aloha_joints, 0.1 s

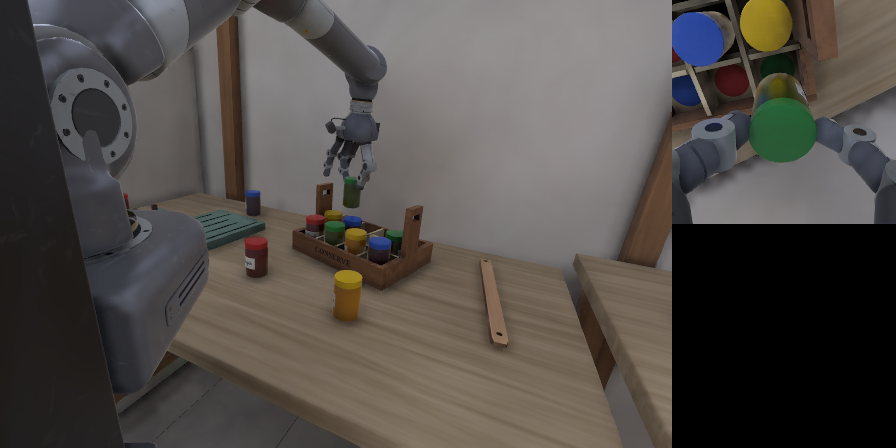R joints 14 53 -31 63 6 82 -96, 683 -339 182, 6 3 -100, 88 48 7, 43, tips 0 -35 175, 30 94 176, 0 31 177, -30 106 172. Torso joints 761. Base. Camera -227 -222 364, 94 -8 -33, -7 -100 5
[0.248, 0.919, -0.535, 1.094, 0.105, 1.436, -1.683, 0.28, 0.000, -0.035, 0.175, 0.030, 0.094, 0.176, 0.000, 0.031, 0.177, -0.030, 0.106, 0.172, 0.761, 0.000, 0.000, 0.000]

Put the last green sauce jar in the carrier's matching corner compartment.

[0.247, 0.953, -0.525, 1.098, 0.117, 1.401, -1.666, 0.19, 0.000, -0.011, 0.167, 0.030, 0.094, 0.176, 0.000, -0.004, 0.163, -0.030, 0.109, 0.169, 0.761, 0.000, 0.000, 0.000]
